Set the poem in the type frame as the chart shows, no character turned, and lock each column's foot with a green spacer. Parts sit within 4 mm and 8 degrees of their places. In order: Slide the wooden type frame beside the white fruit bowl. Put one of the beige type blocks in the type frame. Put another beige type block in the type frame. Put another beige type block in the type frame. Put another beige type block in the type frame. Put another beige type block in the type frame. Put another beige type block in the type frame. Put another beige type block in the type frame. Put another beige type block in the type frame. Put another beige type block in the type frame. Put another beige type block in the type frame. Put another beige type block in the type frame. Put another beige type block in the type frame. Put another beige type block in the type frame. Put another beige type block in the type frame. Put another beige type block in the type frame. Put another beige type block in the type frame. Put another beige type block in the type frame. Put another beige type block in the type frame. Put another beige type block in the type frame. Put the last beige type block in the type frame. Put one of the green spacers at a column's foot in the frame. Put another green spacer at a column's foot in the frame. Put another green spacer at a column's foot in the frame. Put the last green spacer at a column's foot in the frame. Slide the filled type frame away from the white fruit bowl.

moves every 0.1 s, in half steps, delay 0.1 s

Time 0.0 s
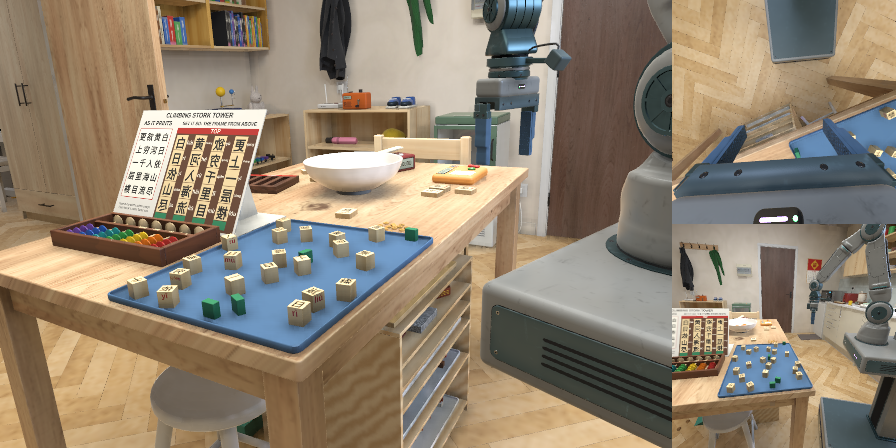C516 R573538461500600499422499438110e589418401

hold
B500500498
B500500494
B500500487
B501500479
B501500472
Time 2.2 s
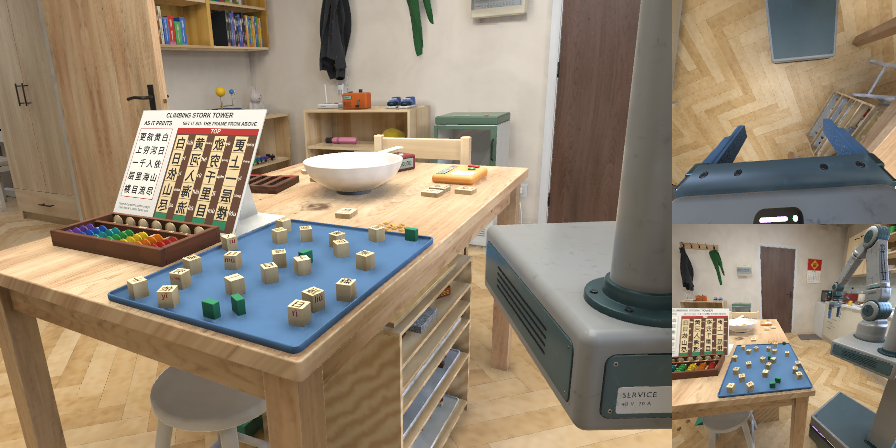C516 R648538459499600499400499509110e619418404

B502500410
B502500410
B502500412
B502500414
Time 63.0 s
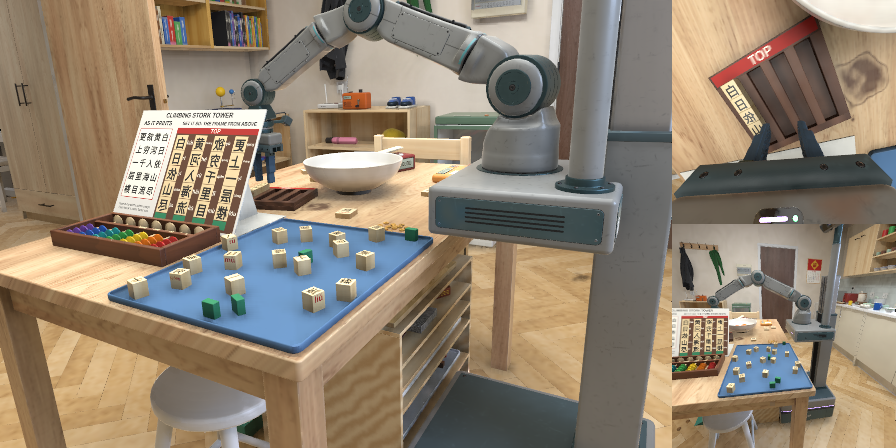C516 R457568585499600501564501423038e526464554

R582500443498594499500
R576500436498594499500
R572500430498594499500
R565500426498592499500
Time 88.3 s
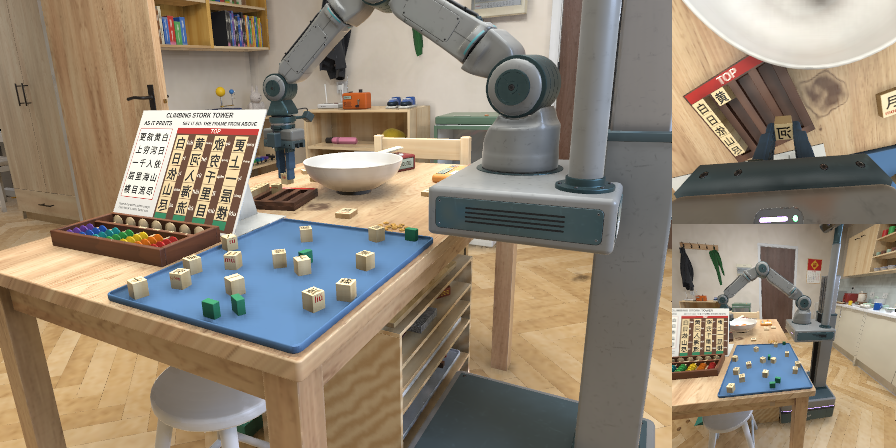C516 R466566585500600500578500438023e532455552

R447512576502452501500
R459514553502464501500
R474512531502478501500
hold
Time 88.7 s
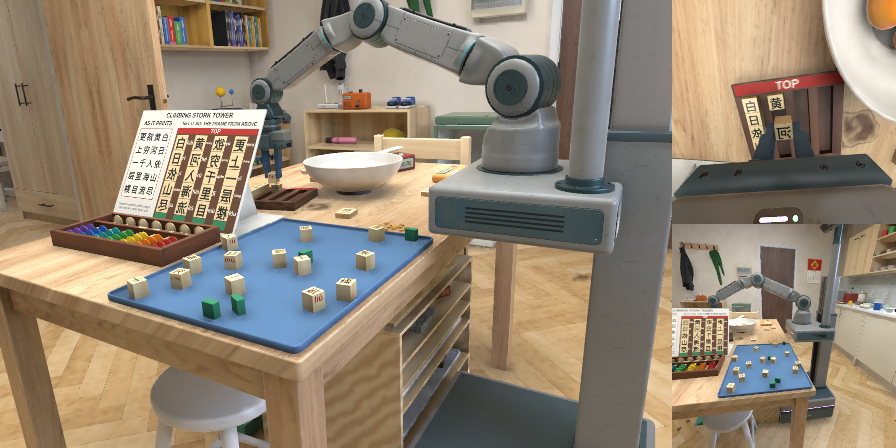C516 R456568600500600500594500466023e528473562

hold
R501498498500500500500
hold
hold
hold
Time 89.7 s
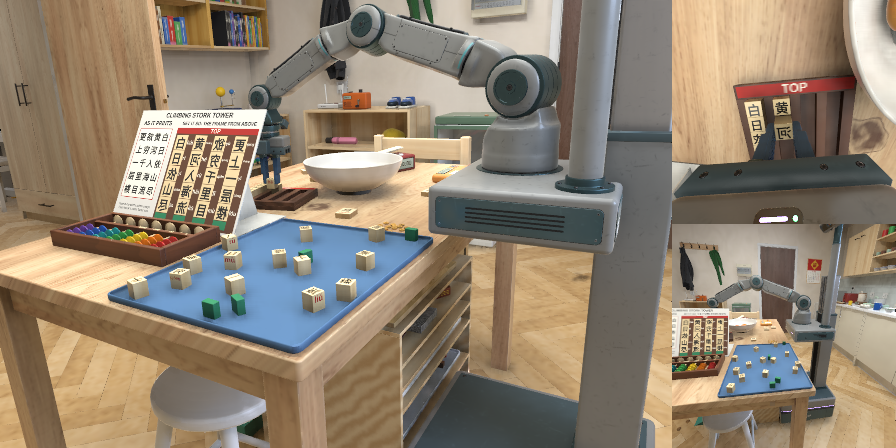C516 R455573601500600500595500468023e526478563

R501520503
R501518503
R501514503
hold
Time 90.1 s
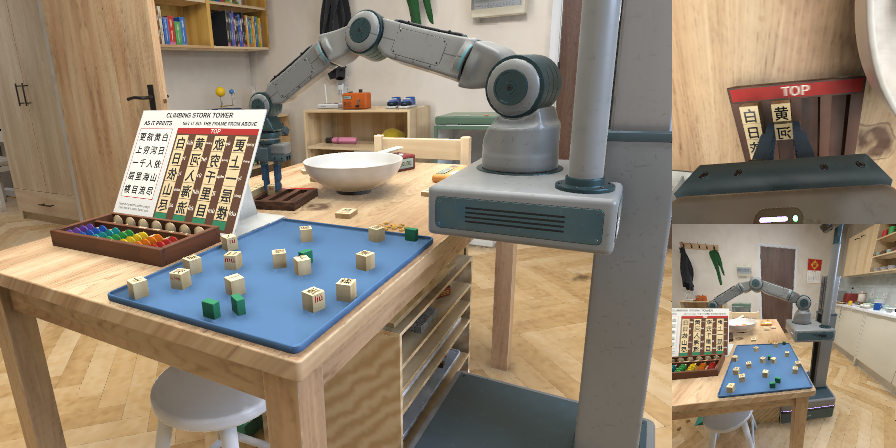C516 R455578601500600500595500468023e525481564

hold
hold
R500500500
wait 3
R500500500500500500510
R500500500500500500508
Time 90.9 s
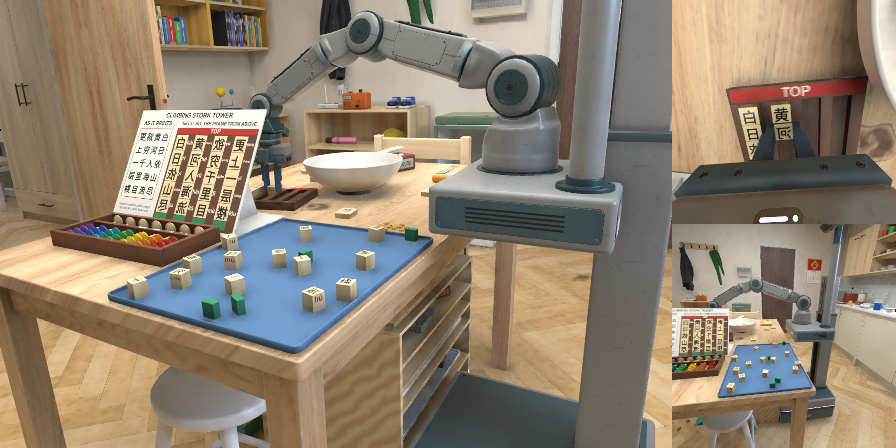C516 R455578601500600500595500468023e525481564

hold
hold
R500492500
R499472502
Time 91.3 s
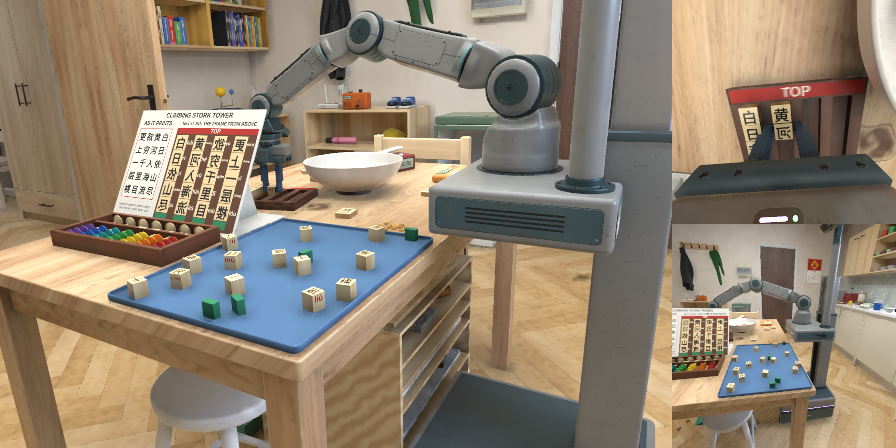C516 R455578601500600500595500468031e525481564

R505456498500502500500
R518454485500508500500
R534464470500520500507
R552480451500532500500
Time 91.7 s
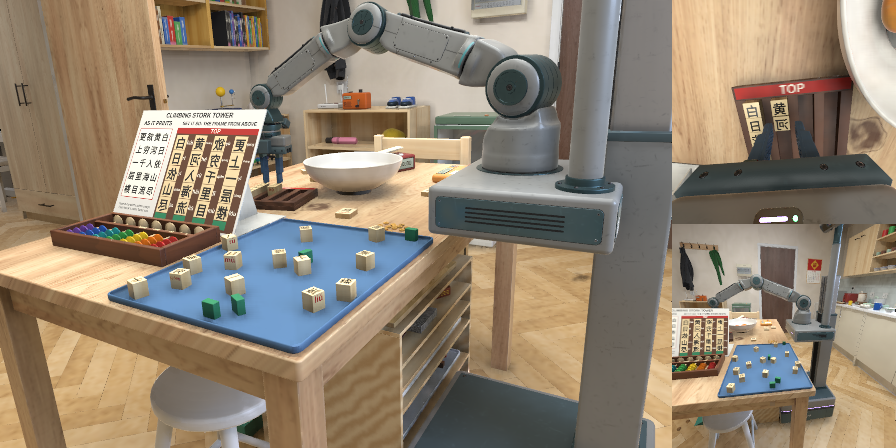C516 R457571600500600500594500465031e527474563

R567494433498542499500
R577500415498550499500
R582500404500556500500
R578498396500556500500
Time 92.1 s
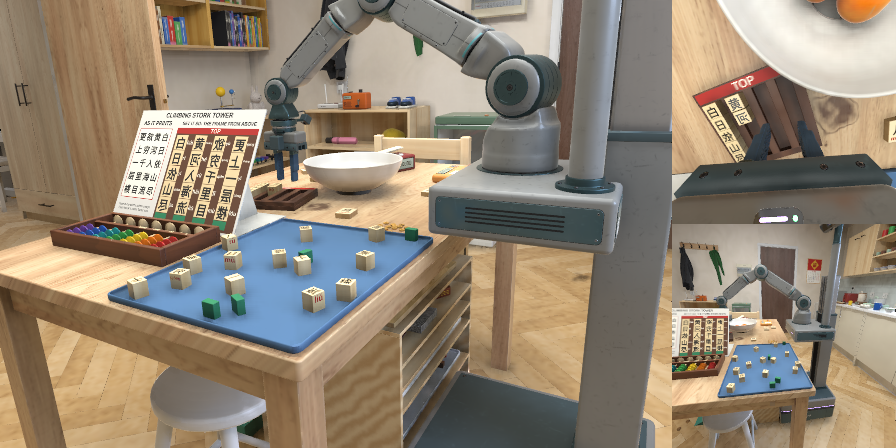C516 R472568585500600500577500436038e535453552

R570500389498556499500
R557500384498556499500
R544500380498558499500
R526500375498558499500
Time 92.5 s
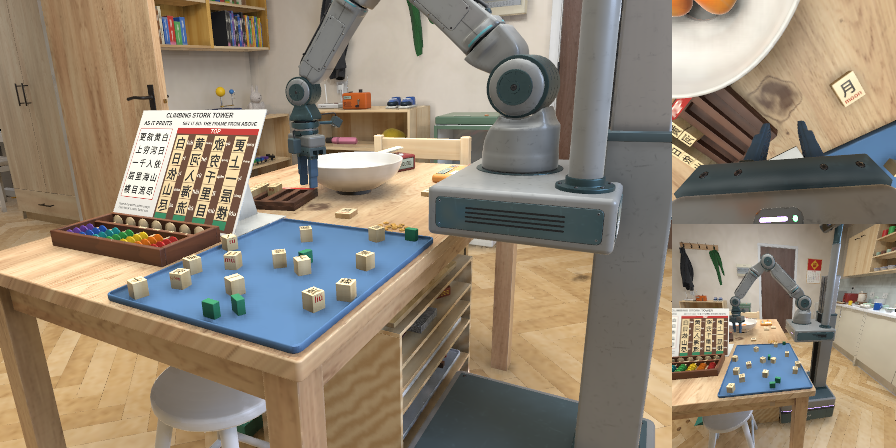C516 R485568565500600501549501413038e537443541

R510500374498556499500
R489500373498556499500
R468500376498556499500
R449500382500558500500
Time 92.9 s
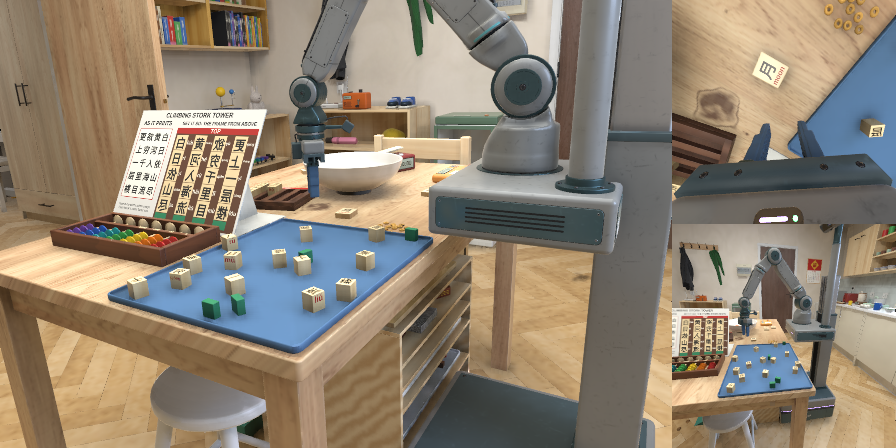C516 R488568539500600500510500400038e536437524

R436500390500558500500
R425500396498556499500
R415502405497556501500
R406504413499558502500
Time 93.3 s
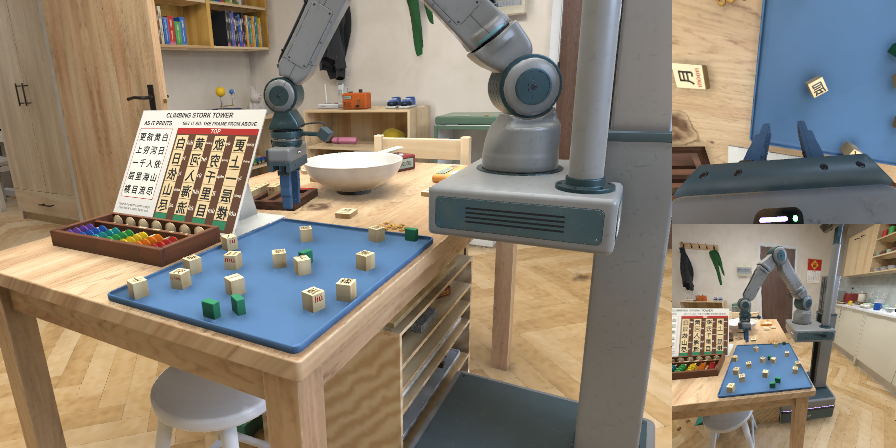C516 R473568513501600500464500407038e527443502

R406506419500556500500
R410510431500550500500
R422514446499542502500
R442516462499530502500
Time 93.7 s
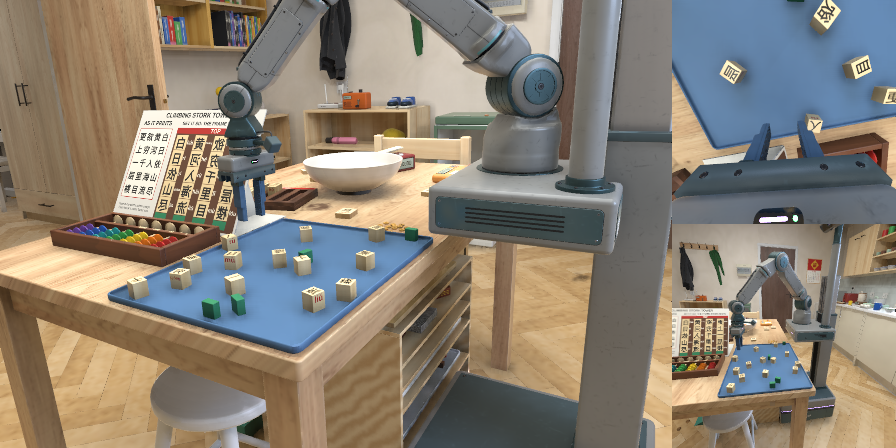C516 R454570497501600500432501427038e518454490

R464514476499520502500
R484508490
hold
hold
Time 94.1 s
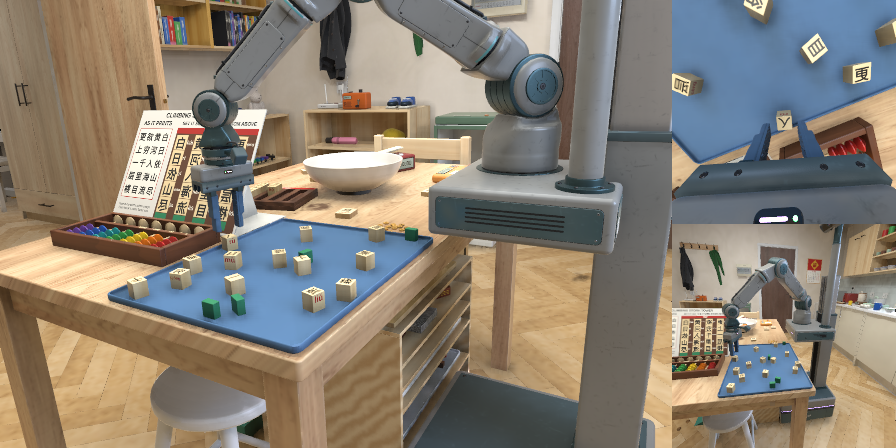C516 R447572492500600500423500436038e516458487

hold
hold
R500516500
R500532500
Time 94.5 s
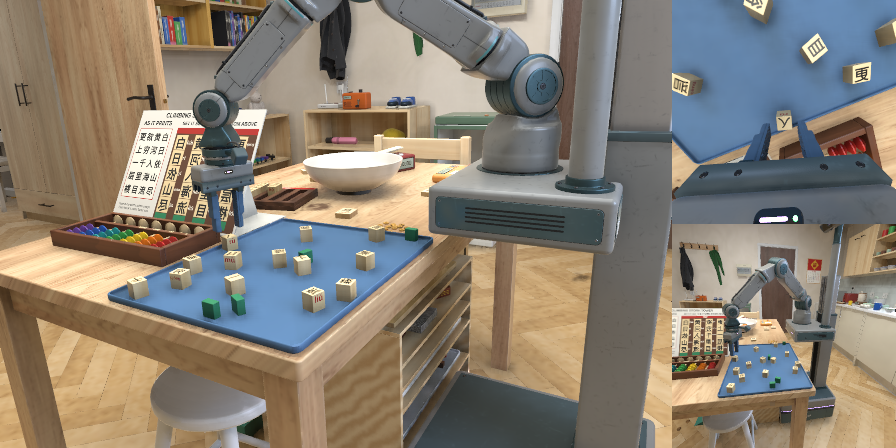C516 R448572492500600500423500436038e516458488

R499538502
R499530502
R502516501
hold
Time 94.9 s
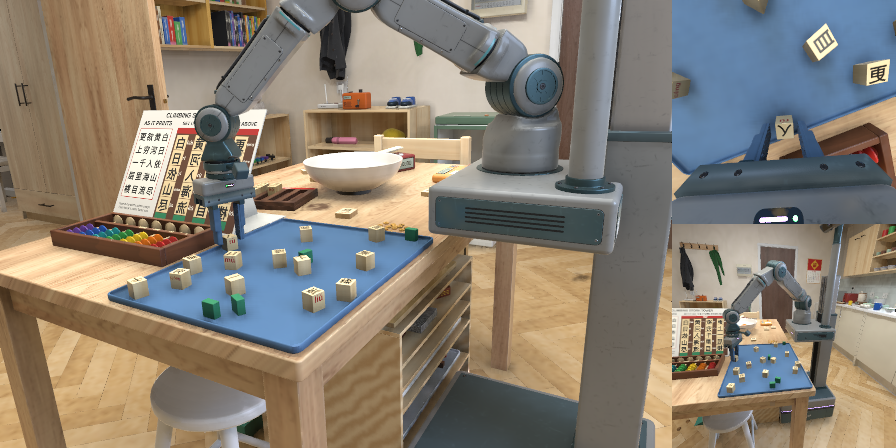C516 R448580492500600500423500436038e513462488

hold
R500500500
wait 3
R500500500500500500478
hold
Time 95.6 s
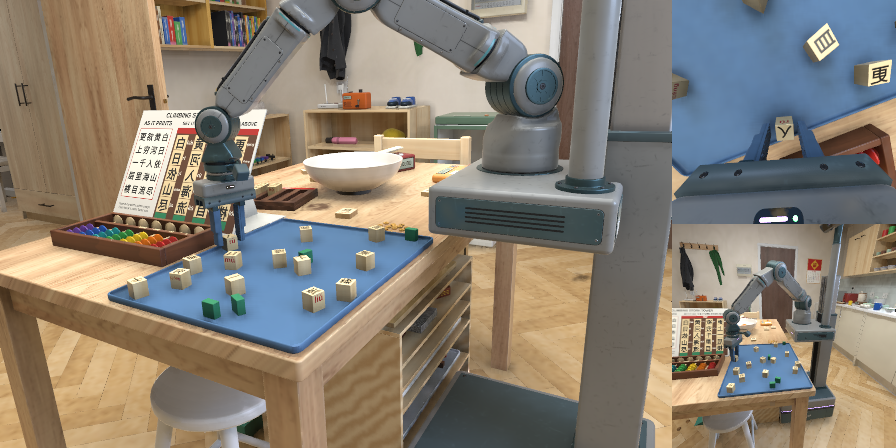C516 R448580492500600500423500436038e513462488

hold
hold
R500488500e505494493
R500468500
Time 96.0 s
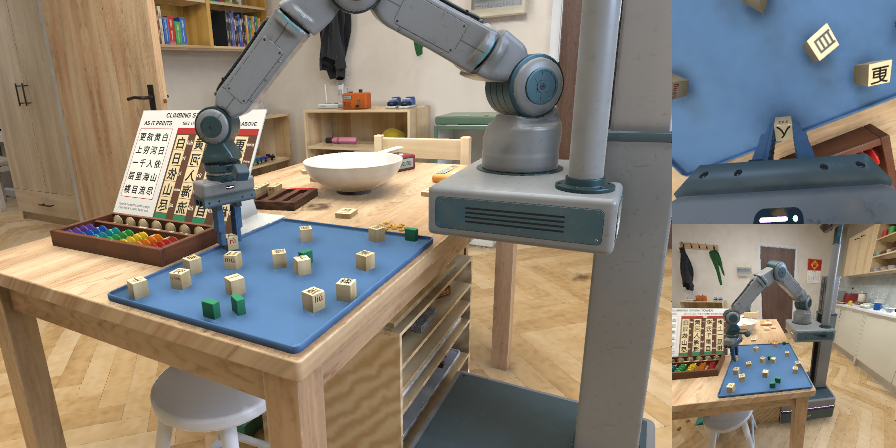C516 R448580492500600500423500436023e513463488

R504450501500500500490
R509446505500502500500
R522452514500506500500
R538462524500510500500
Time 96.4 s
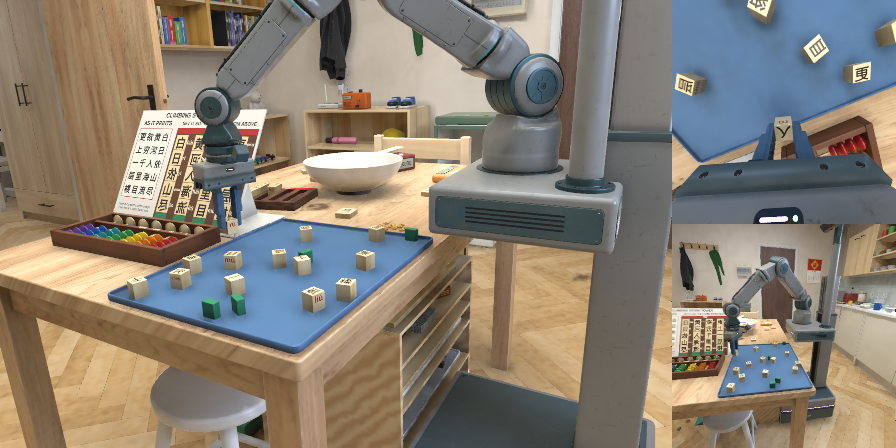C516 R449570493500600500423500437023e517457487

R560476541500516500500
R578490556501520498500
R591498571501524498500
R596498582500528500500
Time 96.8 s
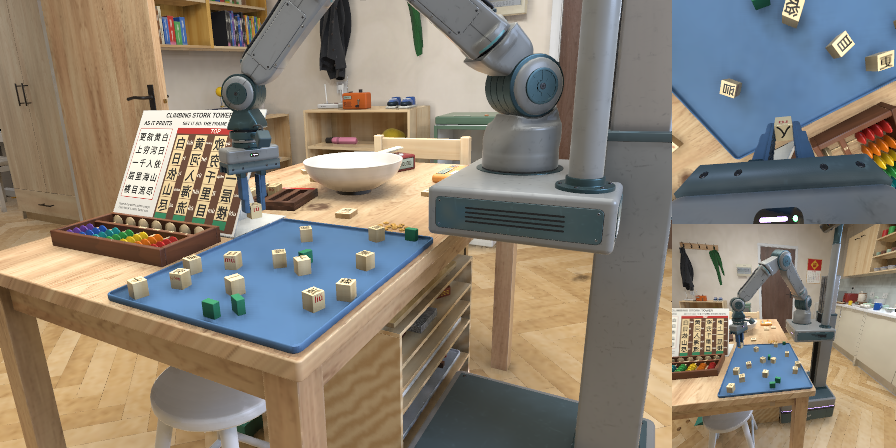C516 R462566502500600500416500446023e524447490

R594498592498530499500
R587500602499530497500
R575502610501530498500
R560500617500530500500
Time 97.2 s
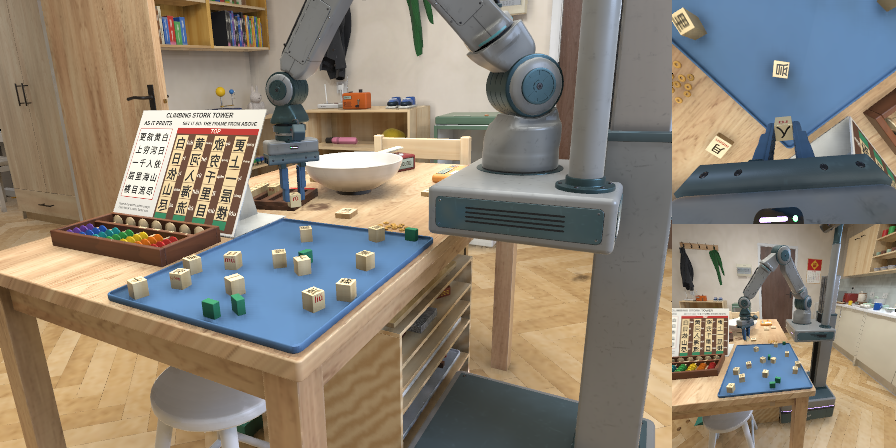C516 R482566525500600500405500468023e531438502

R540498623500528500500
R519500630501528498500
R493502630501530498500
R471500628502530501500
